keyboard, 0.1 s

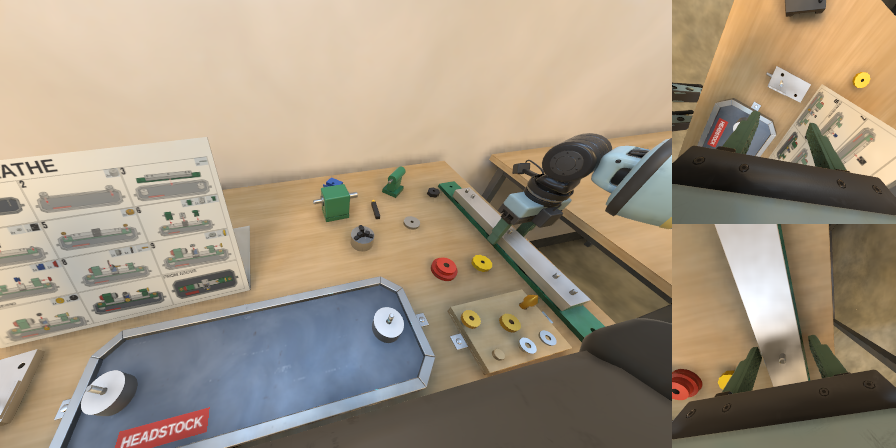R 412 414 357, -2 100 1, 97 2 24, 66. L -494 250 61, 0 100 1, -54 -1 84, 65. Base. Head -13 46. Camera 441, 0 72 69, 100 0 0

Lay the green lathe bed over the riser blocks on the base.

R> x40
